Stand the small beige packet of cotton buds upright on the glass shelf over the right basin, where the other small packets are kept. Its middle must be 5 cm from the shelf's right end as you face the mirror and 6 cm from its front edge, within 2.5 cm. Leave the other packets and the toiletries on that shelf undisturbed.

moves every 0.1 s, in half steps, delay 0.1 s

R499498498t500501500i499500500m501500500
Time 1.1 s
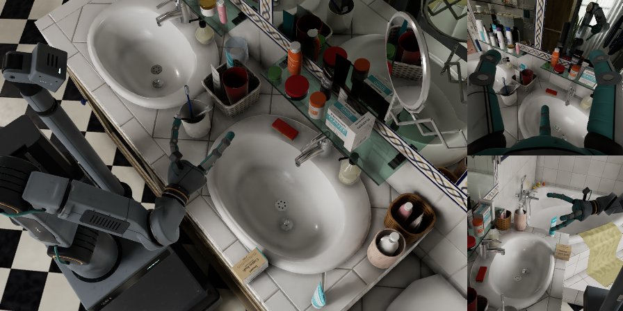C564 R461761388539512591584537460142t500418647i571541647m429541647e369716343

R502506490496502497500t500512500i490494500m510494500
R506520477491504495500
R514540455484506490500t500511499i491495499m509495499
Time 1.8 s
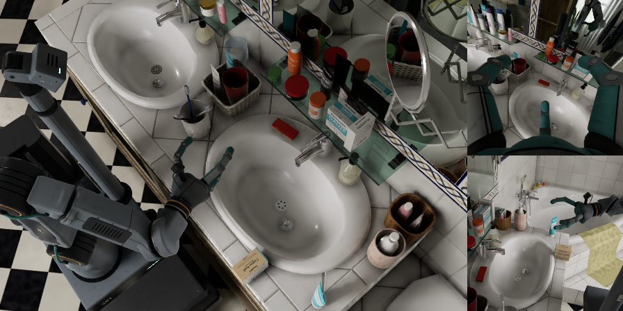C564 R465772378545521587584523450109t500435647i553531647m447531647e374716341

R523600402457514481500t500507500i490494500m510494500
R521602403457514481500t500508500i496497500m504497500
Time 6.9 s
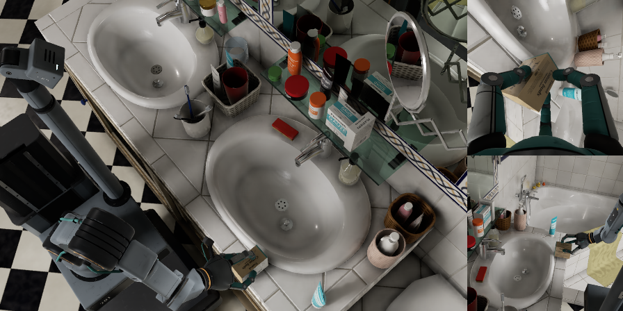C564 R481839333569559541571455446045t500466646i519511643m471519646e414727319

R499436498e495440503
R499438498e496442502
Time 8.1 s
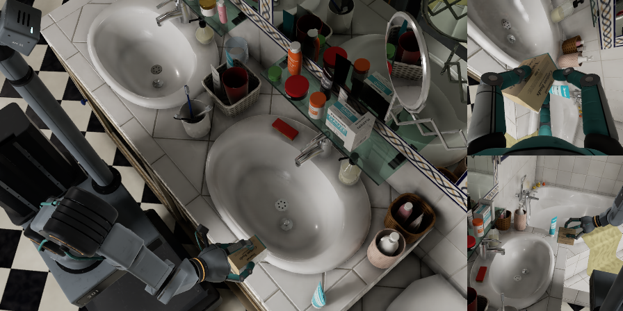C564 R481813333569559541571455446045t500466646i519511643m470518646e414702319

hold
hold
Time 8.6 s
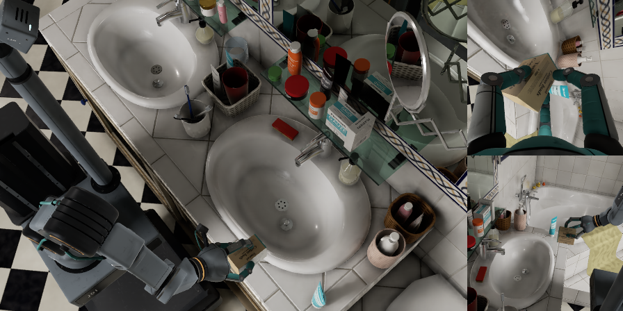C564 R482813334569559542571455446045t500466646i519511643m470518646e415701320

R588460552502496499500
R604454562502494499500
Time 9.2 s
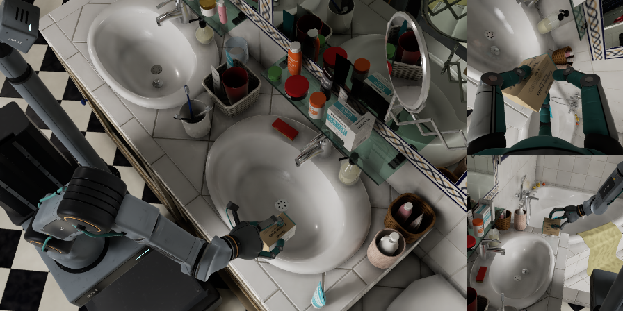C564 R506803348567559546574456449045t500466646i519511643m470518646e420702331

R608452565504492498500
R604452562503494496500
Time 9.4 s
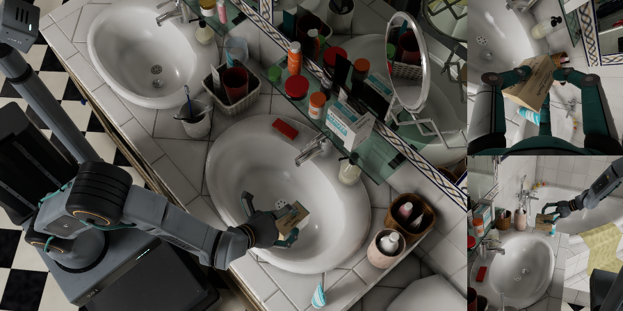C564 R515799354566559547575456450045t500466646i519511643m470518646e423704334

R601454560503494496500
R598454559503494496500
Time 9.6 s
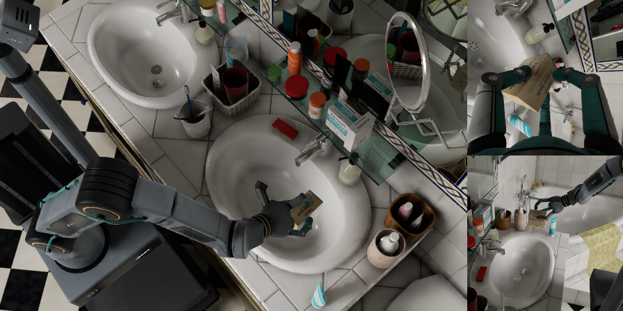C564 R523796359565558549576456452045t500466646i519511643m470518646e426706336

R595458558502494499500
R594460556502494499500
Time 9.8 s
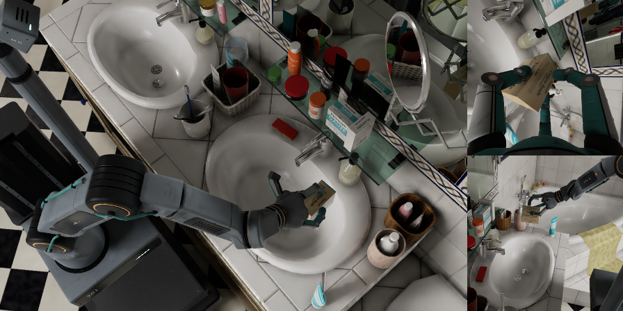C564 R531793364564557551576456453045t500466646i519511643m470518646e430709338

R594464559502494499500
R594468559503494496500
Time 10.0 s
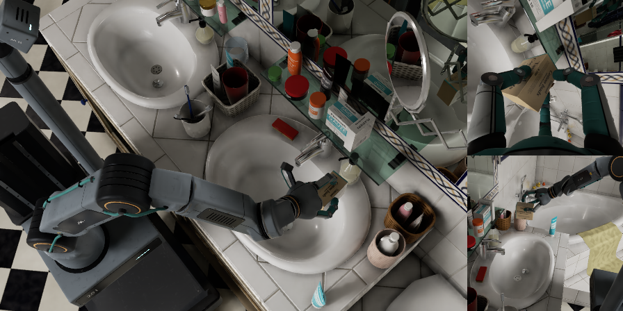C564 R539790369563557552577456454045t500466646i519511643m470518646e434713341

R592476560503494496500
R589484559
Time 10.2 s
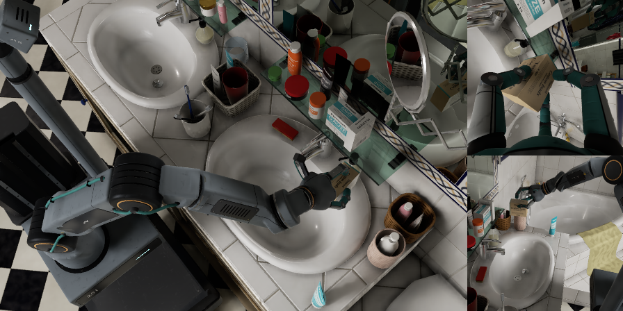C564 R547787374563557554578456455045t500466646i519511643m470518646e438717343

R586492560502496499500
R578498559
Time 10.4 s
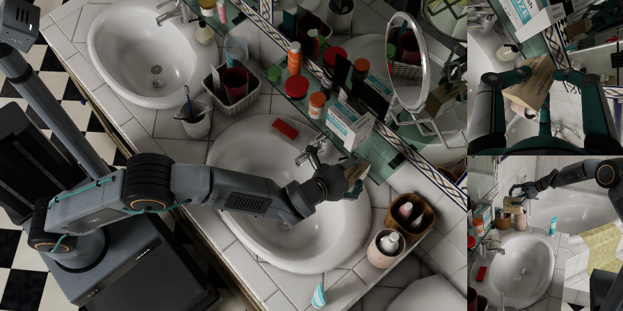C564 R554786379562556555578456456045t500466646i519511643m470518646e443723345

R573504558
R569506553
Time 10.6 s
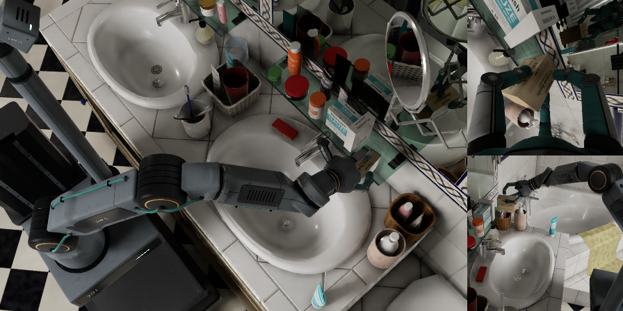C564 R561787384561556555579457457045t500466646i519511643m470518646e448730347

R561510548
R551516540
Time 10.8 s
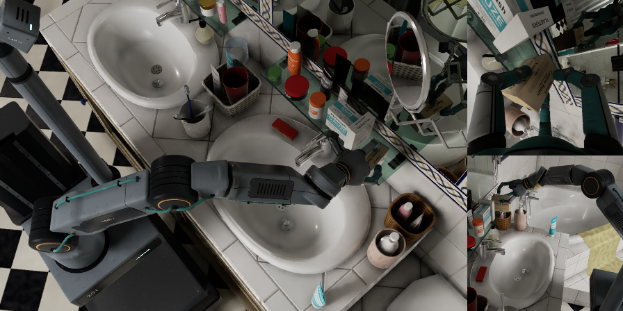C564 R566787389561556555579457457045t500466646i519511643m470518646e452738350

R537522531
R524526522
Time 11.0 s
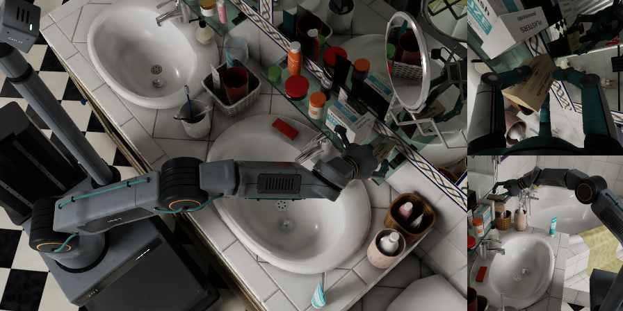C564 R571789392561556555579457457045t500466646i519511643m470518646e455744351

R515526513
R507518505
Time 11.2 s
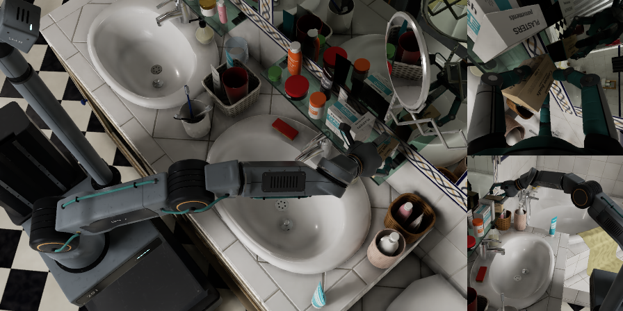C564 R573792394561556555579456457045t500466646i519511643m470518646e456748352

hold
hold
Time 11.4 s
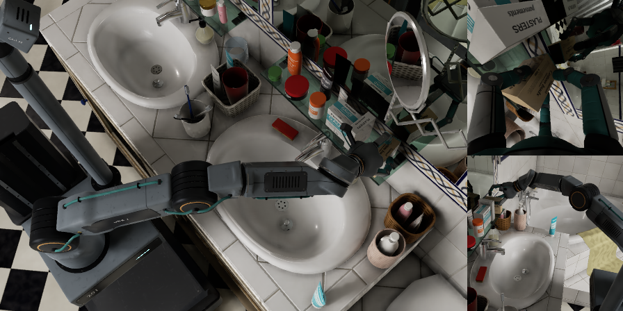C564 R573793394562556555579456457045t500466646i519511643m470518646e456749352

hold
Rt500507498m506493498
Rt500502499m502497499
Rt500499500i501501500m499500500
Rt500497500i503502500m497501500
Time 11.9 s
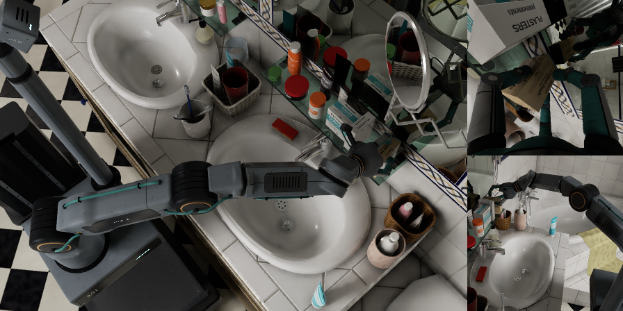C564 R573793394562556555579456457046t500465646i519512643m469519646e457749352

Rt500495500i505503500m495502500
R497498499t500487500i517509502m488505500
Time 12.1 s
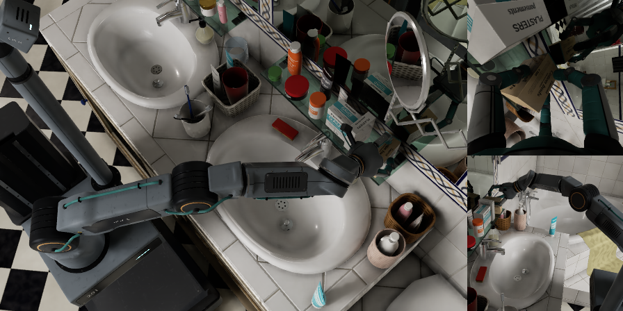C564 R573794394562556555579456457051t500463646i521513643m467520646e457750352

Rt500489500i517509503m490504500
Rt500494500i514508502m495502500
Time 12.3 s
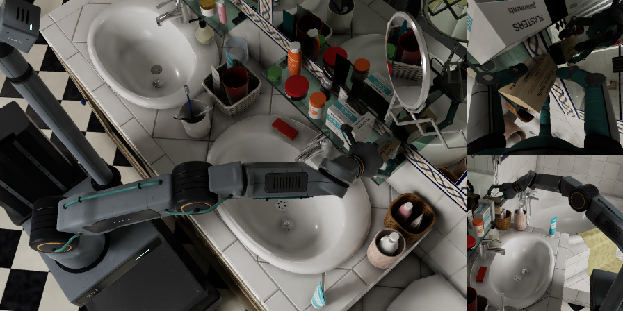C564 R573794394562556555579456457070t500454646i532519645m460523647e457749352

Ri507504501
Rt500501500
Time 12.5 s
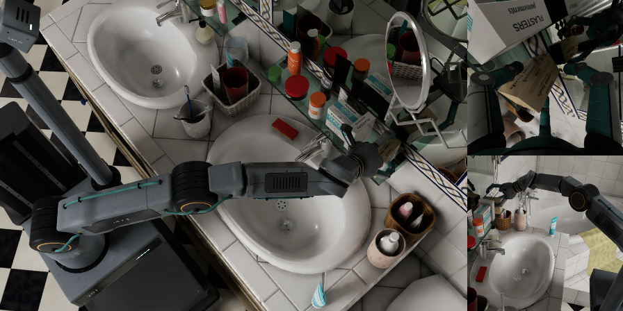C564 R573794394562556555579456457076t500453646i538522646m459523647e457749352

R496494497i502501500
R491484491m501500500
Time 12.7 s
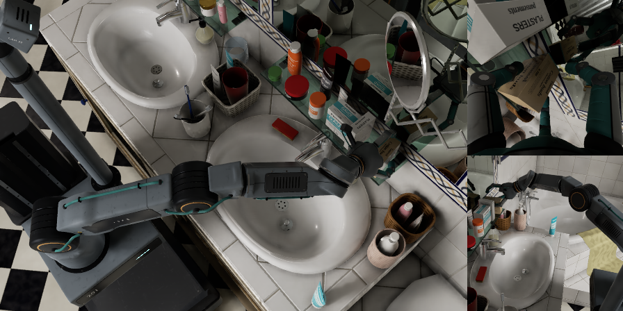C564 R573793394562556555579456457076t500453646i539522646m459523647e457749352

R482472482i501501500
R469454469
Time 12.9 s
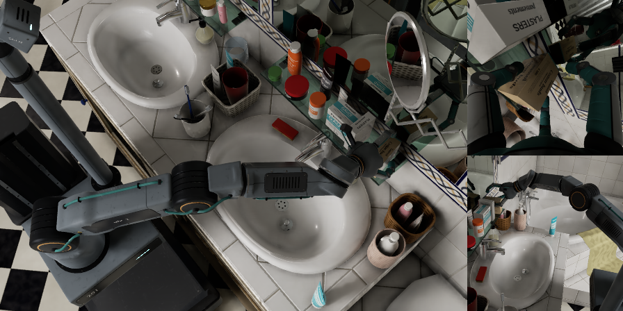C564 R573792393562556555579456457077t500453646i540523646m459523647e456747352

R456442457
R439434443
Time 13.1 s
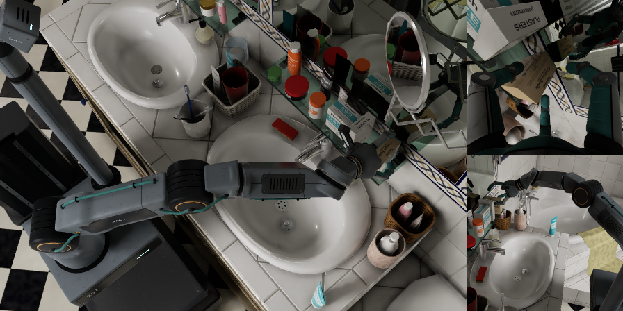C564 R570788390562556555579456456077t500453646i540523646m460523647e453741350

R422436432
R408448423
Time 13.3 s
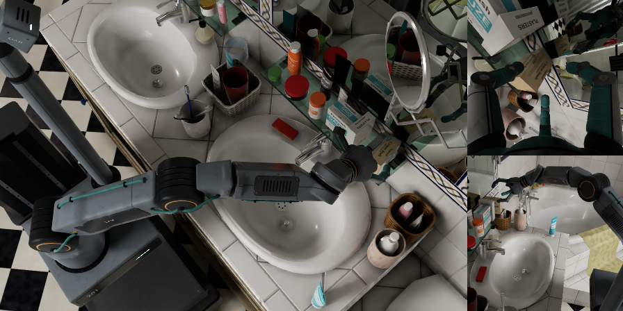C564 R565783385562556555578456456077t500453646i540523646m460523647e448732347

R400462420
R399474423
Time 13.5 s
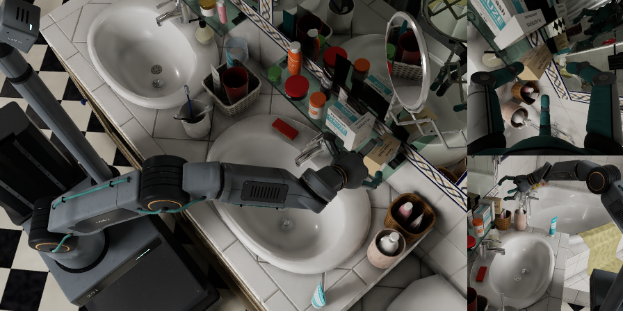C564 R557779379562555555578456456077t500453646i540523646m460523647e442722344

R404480427
R419486440
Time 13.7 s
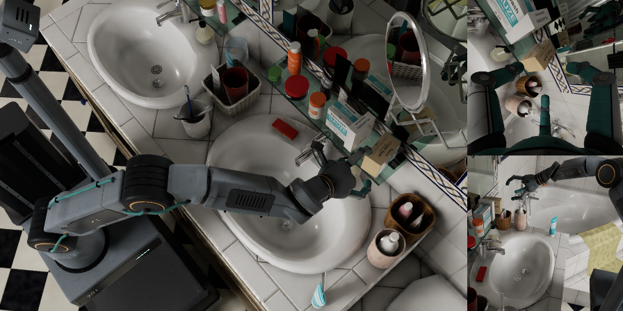C564 R549777372562555555578456456077t500453646i540523646m460523647e436715341

R437490453
R462494472
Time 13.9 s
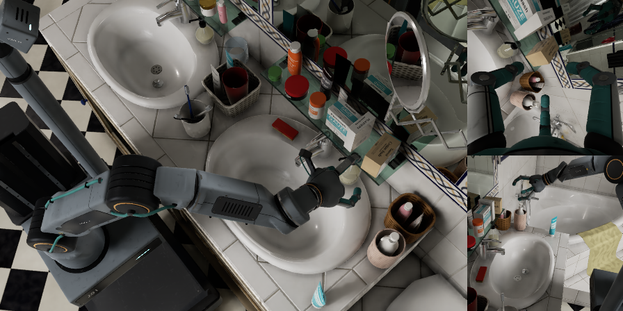C564 R544777368562556555578456456077t500453646i540523646m460523647e432711339

hold
hold
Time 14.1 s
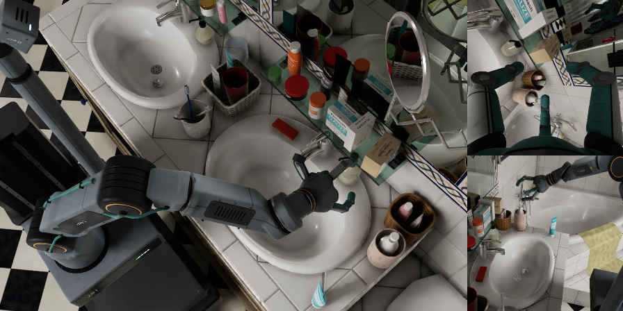C564 R542776366562556555579456456077t500453646i540523646m460523647e431710338

hold
hold
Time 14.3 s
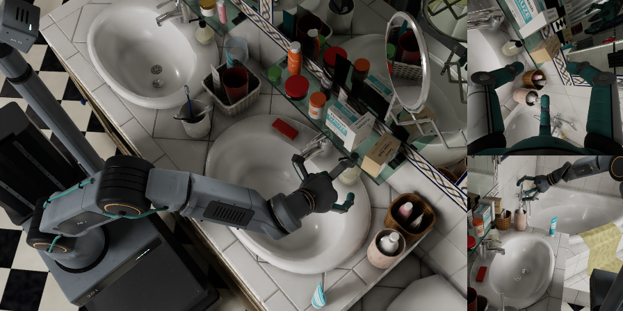C564 R542776366562556555579456457077t500453646i540523646m460523647e431710338

hold
hold
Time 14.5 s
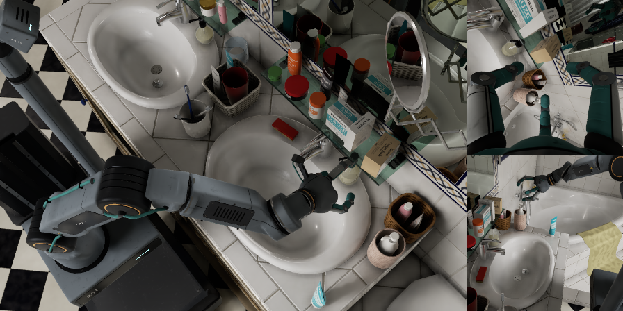C564 R542776366562556555579456457077t500453646i540523646m460523647e431710338

R497498499
hold
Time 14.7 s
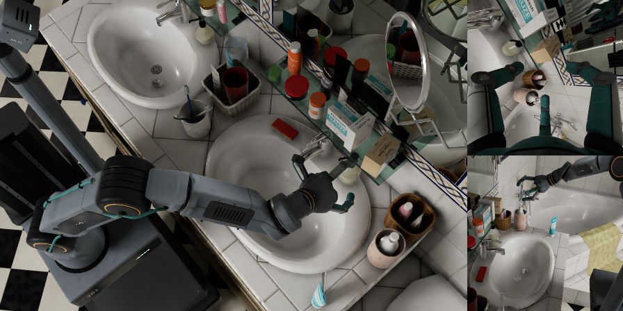C564 R542776366562556555579456457077t500453646i540523646m460523647e431710338

hold
hold
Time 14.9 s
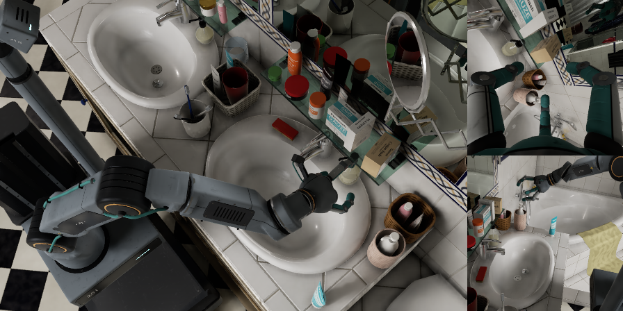C564 R542776366562556555579456457077t500453646i540523646m460523647e431710338

done
